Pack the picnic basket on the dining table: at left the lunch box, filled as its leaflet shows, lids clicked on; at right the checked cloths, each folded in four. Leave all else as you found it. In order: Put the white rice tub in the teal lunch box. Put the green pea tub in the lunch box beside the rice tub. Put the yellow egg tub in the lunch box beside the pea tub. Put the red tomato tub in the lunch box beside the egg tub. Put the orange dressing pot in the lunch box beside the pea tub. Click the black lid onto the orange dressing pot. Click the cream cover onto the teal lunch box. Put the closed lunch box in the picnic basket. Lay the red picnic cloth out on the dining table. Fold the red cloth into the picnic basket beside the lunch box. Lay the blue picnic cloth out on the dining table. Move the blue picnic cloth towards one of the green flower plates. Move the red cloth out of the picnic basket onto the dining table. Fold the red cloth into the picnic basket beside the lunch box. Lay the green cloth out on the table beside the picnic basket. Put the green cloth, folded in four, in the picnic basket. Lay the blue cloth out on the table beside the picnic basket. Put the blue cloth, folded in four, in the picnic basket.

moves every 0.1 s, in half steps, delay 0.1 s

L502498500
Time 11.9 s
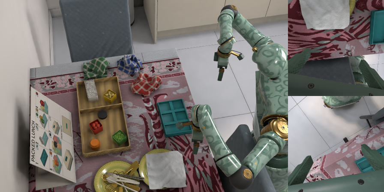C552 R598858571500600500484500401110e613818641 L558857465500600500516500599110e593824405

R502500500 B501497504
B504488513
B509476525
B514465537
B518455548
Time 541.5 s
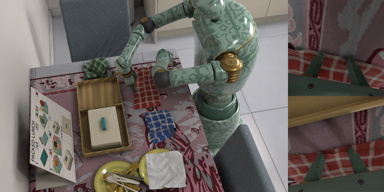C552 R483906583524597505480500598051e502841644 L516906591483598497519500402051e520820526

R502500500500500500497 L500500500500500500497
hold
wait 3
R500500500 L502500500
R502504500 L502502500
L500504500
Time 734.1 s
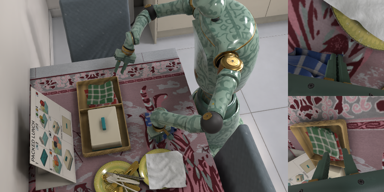C552 R462879589463586466588545518031e506843675 L517905495500600500409500458002e570813462

R510484508490496488500 L499466506
R515478507485494485500 L500454510496502501500
R519476508481492482500 L497444514494504501500
R523476509481492484500 L496436518492504500500
R525476507479492483503 L495432522490504500500
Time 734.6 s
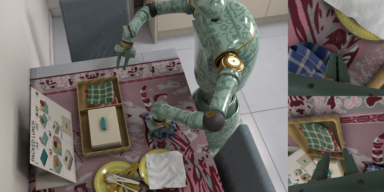C552 R466873591477585452592535517031e508842682 L516892498499600495409497459002e571808461

R525476505477492483500 L497430524490506500500
R525474507477492485500 L497428524490506500500
R527474506477492485500 L495426523490506500500
R525476505479492485500 L495426523487506501500e481456514
R525478505479492485500 L495426525487506501500e477450520
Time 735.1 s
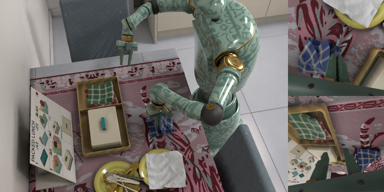C552 R474867593494574433595524518034e513843689 L515871505496599484407491466002e567798464

R526480503476494487503 L494428529488504499500
R526482503476494487500 L493430531488504499500
R526486503478494487500 L495432532488504499500
R524486503478496487500 L493432533487504501500
R524486501478496487500 L493430535487504501500
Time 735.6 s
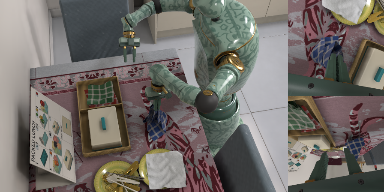C552 R480863593504560420597517518037e518846695 L513854512495596474406487470002e560785471

R526486501478496487500 L494432536488504499500
R526488501478498487503 L493432535488502499500
R524488501476498489500 L493432535485502501500
R524488501476496489500 L492430537485504501500
R524488501478496489500 L494430538488504499500
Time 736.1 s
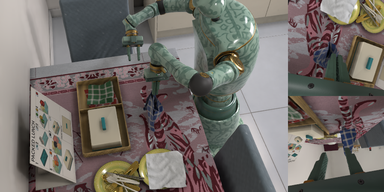C552 R487859593513541410598510518040e525852698 L511836522494592462405483474002e555771483

R522488501480496490500 L495434534487502501500
R522490501480498490500 L495434532487502501500
R520492500480498490500 L493434531487502501500
R516492499481498492500 L493436533487502501500
R515494497483498492500 L495438532487500501500
